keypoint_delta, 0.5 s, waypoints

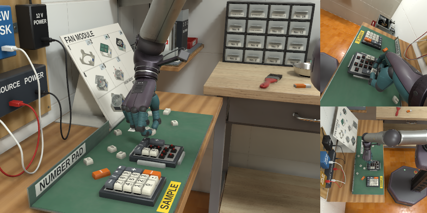R -16 345 790, 22 98 -2, -45 9 -89, 5, tips 18 32 107, 18 60 108, 7 44 70, -10 41 62, -21 39 56. Base. Camera 398, 0 33 95, 100 -1 0

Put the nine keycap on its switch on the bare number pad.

R501511473493500510505499515t500501499i500497498m500500500r500500500l500500500
